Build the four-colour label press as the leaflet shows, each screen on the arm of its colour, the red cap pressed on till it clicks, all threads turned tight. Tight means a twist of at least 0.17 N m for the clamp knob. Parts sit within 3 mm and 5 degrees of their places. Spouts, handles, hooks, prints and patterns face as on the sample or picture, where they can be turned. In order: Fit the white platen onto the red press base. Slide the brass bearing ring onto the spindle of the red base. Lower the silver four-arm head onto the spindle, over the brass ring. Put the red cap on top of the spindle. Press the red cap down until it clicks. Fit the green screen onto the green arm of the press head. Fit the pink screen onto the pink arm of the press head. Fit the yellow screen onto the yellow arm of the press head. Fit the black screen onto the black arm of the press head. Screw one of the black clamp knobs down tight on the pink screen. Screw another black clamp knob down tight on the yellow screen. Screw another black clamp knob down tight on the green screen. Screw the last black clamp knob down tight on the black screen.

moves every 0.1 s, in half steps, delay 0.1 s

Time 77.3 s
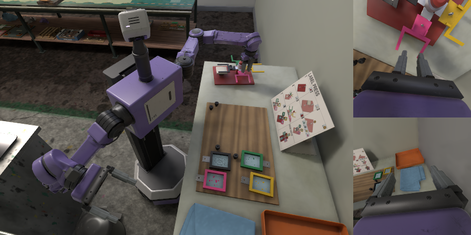C551 R457636293588536468467497406094e372689333 L602709516500600500598500518027e523658542

L494516368497512501500
L494518368497512501500
L493518369500512500500
L493518369500512500500
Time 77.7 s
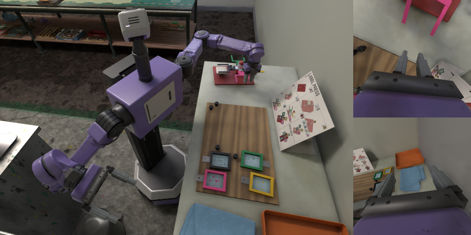C551 R457637293588536468467497406094e372689333 L601712492500600500599500511027e531660539

L493518369500512500500
L493518369498512499500
L493520369498514499500
L493520369498514499500
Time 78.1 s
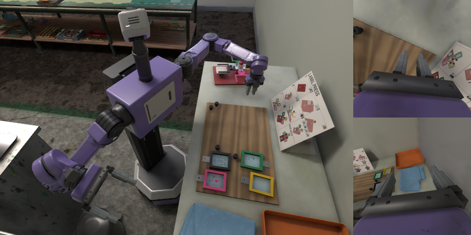C551 R457637293588536468467497406094e372689333 L600715469500600500600500504027e544661531

L493520369500512500500
L496518368500512500500e571504418
Re501502496 L495520370500512500500e568510410
L495520370498512499500
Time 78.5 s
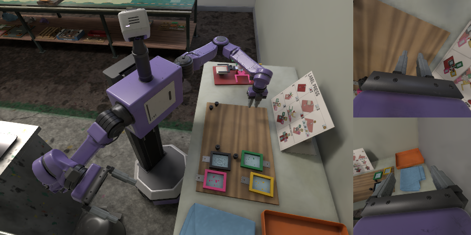C551 R457637293588536468467497406094e372689333 L599718446500600501600500496027e557661518

L493520369498512499500
L495520370498512499500
L493522369498512499500
L496522368498512499500
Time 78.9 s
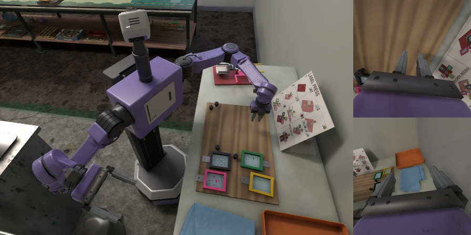C551 R457637293588536468467497406094e372689332 L598722423500600500599500489027e568662501

L496524368498512499500
L495522370500512500500
L494524374500512500500
L495522381498512499500
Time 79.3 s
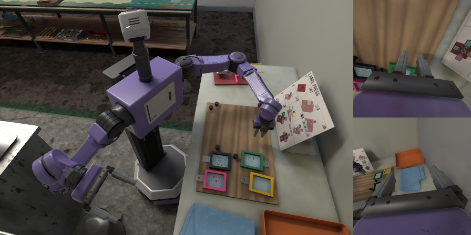C551 R457637293588536468467497406094e372689332 L597726400500600500598500482027e573664480

L496522390498510499500
L498518403498508499500
L497516416498508499500
L500514432498506499500
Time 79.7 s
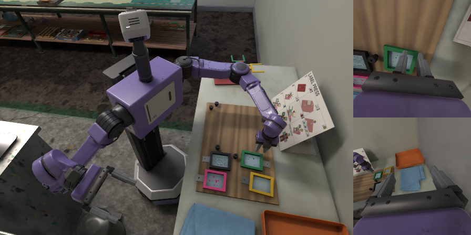C551 R457637293588536468467497406094e372689332 L596730380499600501597501475027e572666460

L501514447
L501510468498502499500
hold
hold
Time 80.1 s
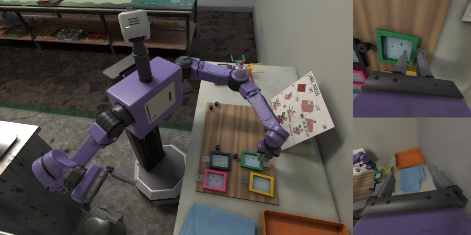C551 R457637293588536468467497406094e372689332 L596732369499600500596501473027e569667448

hold
hold
L501522498
L503542499
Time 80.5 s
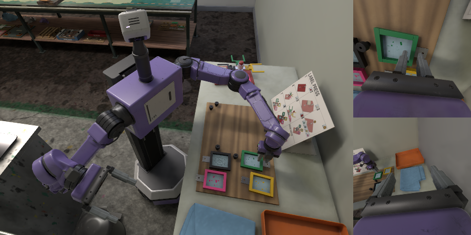C551 R457637293588536468467497406094e372689332 L596732369500600500596500472027e569667448

L501546498
L503530499
hold
hold
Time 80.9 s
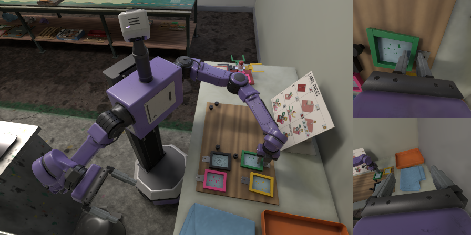C551 R457637293588536468467497406094e372689332 L596739369499600500596500472027e568671447

hold
L500500500500500500473
hold
hold
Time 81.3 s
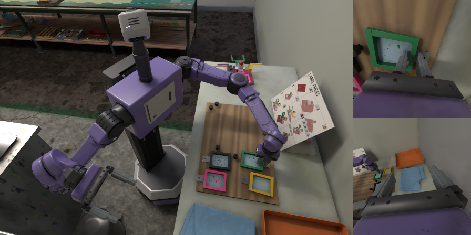C551 R457637293588536468467497406094e372689332 L596739369500600500596500472025e568671447

hold
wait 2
L501472503
L500442506500502500500
L502408518500504500500e514462526
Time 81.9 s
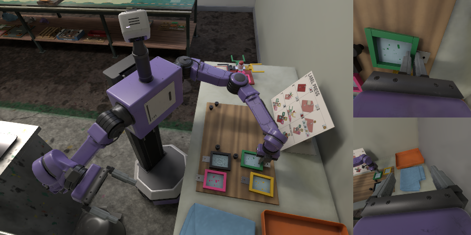C551 R457637293588536468467497406094e372689332 L596737369500600500596500472012e568671447

L501394532500506500500
L502388552500510500500
L503392572502514501500
L503402589502516501500
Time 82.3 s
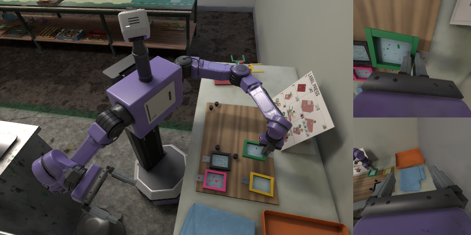C551 R457637293588536468467497406094e372689333 L597719375500600499595499468012e571663454

L504412599502518501500
L504422610502520501500
L506430617501522503500
L506440622501524503500
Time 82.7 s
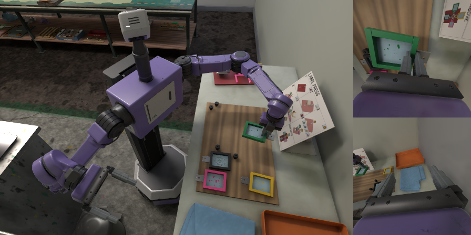C551 R457637293588536468467497406094e372689333 L597704392501600500590499457012e573655471

L505446624501524503500
L504454627502524501500
L505458630502524501500
L505462630502524501500
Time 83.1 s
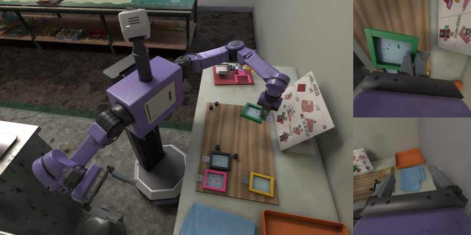C551 R457637293588536468467497406094e372689333 L598695414500600499583499445012e571651490

L506466632502524501500
L506470632502526501500
L506476632502526501500
L506480632502526501500
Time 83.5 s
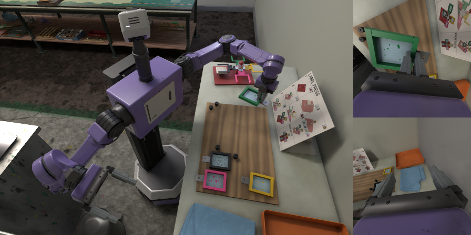C551 R457637293588536468467497406094e372689333 L599689437500600499574499433012e563652508

L506482634502526501500
L506486634502526501500
L506488634502526501500
L506490634502524501500
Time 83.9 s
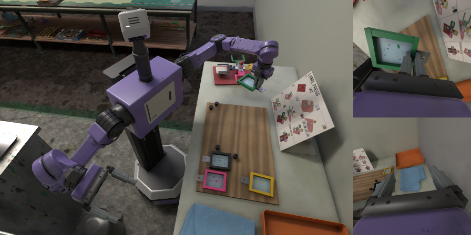C551 R457637293588536468467497406094e372689332 L600686460501600499562499422012e554658522

L507492635502524501500
L507496637502526501500
L507500637502526501500
L507504637502526501500e438502541
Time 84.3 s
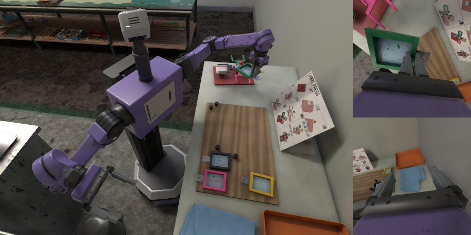C551 R457637293588536468467497406094e372689332 L601685483500600499550499413012e544665531

L507506637502526501500e440498535
L507508637502526501500e443490532
L506510634502526501500e448496525
L506514634503524499500
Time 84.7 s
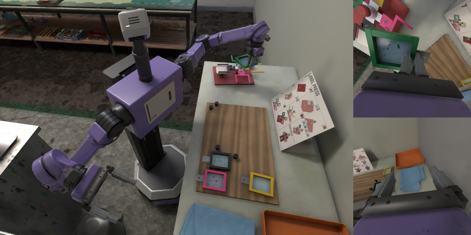C551 R457637293588536468467497406094e372689333 L602686507500600499535499406012e533665538

L506516634503524499500
L506522634503524499500
L506526632502526501500
L506532632502526501500
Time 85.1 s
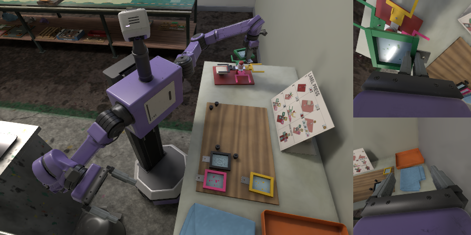C551 R457637293588536468467497406094e372689333 L603689530500600500521500402012e526665541

L507538631500524500500
L506546626501524498500
L504554621503522499500
L505560608503520499500
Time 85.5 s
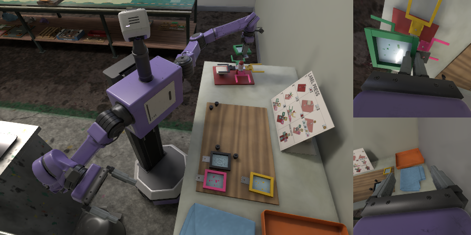C551 R457637293588536468467497406094e372689333 L604696552500600499506499400012e524664541

L504566593503518499500
L503568572503514499500
L502568552503510499500
L501562532502506501500
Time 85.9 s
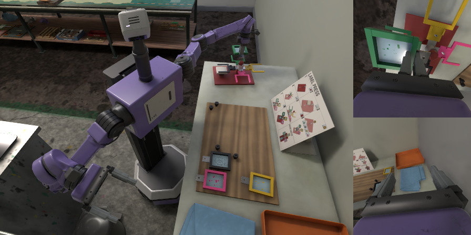C551 R457637293588536468467497406094e372689333 L605708568500600500495500400012e526666541

L502552518
L502532507
L501514503
hold
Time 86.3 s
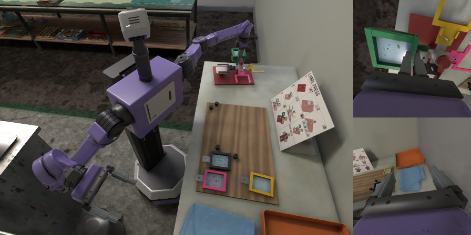C551 R457637293588536468467497406094e372689333 L605716571500600500494500400012e528669540

hold
L497504501
L497508501
L499512502
L500512500
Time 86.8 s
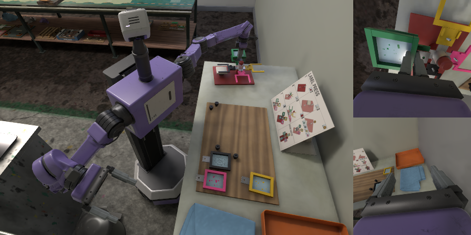C551 R457637293588536468467497406094e372689333 L605717572500600500494500400012e528670540

L500514500
L498514499
L500514500
L500514500
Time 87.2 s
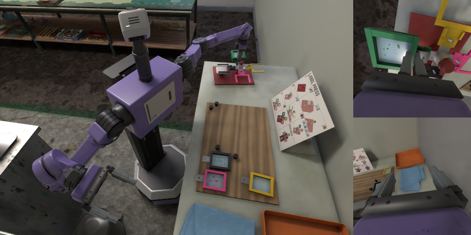C551 R457637293588536468467497406094e372689333 L605720572500600500494500400012e528671540

L500514500
L500512500
hold
hold
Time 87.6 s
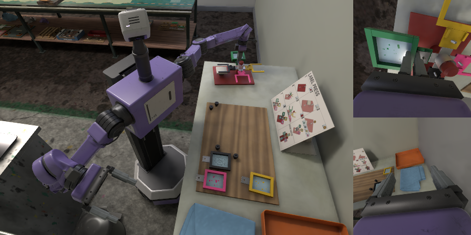C551 R457637293588536468467497406094e372689333 L605722572500600500494500400012e527672539

hold
L500500500500500500515
hold
hold
hold
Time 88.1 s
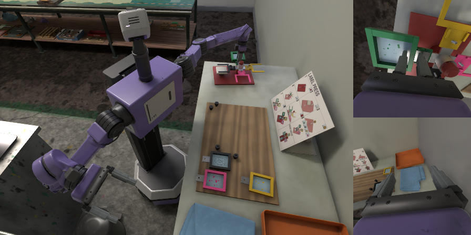C551 R457637293588536468467497406094e372689333 L605723572500600500494500400027e528672539

hold
hold
hold
Le494480504
Le493468506
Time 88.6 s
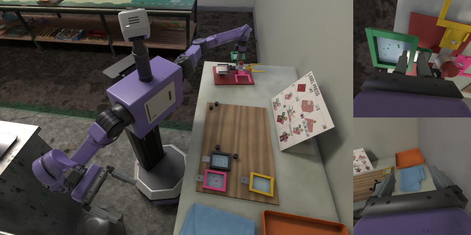C551 R457637293588536468467497406094e372689333 L605723572500600500494500400027e528672539

Le493460506
Le497462503
Le497460503
Le499454502
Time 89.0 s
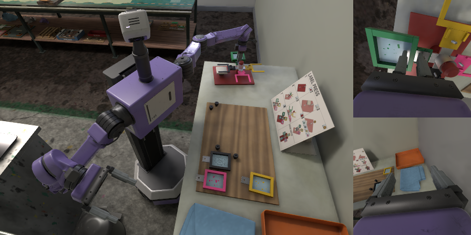C551 R457637293588536468467497406094e372689332 L605723572500600500494500400027e527667540

Le499462502
Le500466500
Le500466500
Le500466500
Le500466500
Le500466500
Le500466500
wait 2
L500472500
L498444495
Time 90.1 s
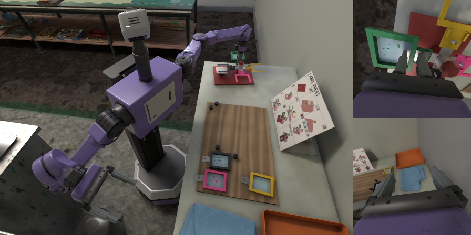C551 R457637293588536468467497406094e372689332 L605723572500600500494500400027e527664540

L494418476500496500500
L486408452500492500500
L479414424500486500500
L473426400500482500500
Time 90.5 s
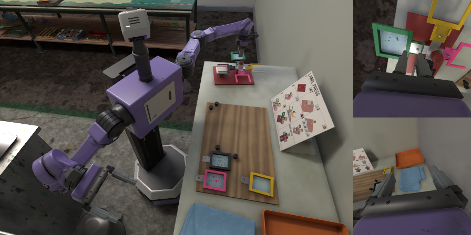C551 R457637293588536468467497406094e372689332 L604709567500600500496500400027e524660541

L470442386500480500500
L467452377500478500500
L466462374499478502500
L464468372497478501500
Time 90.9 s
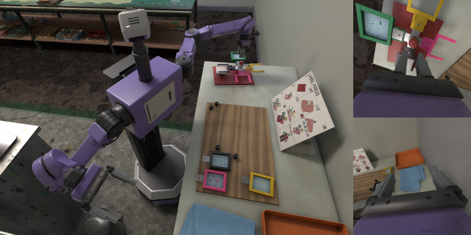C551 R457637293588536468467497406094e372689332 L598698547501600501509501400027e516658544

L464472372497476501500
L465476370497476501500
L465480370499476502500
L466484368499476502500
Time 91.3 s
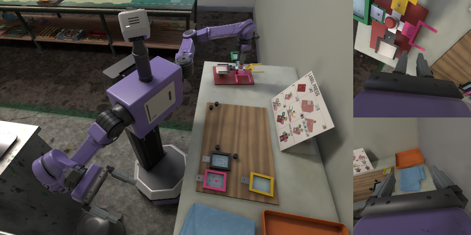C551 R457637293588536468467497406094e372689332 L592693525501600501523501403027e513660544

L464488367497476501500
L464490367497476501500
L464492367497478501500
L464492367499478502500
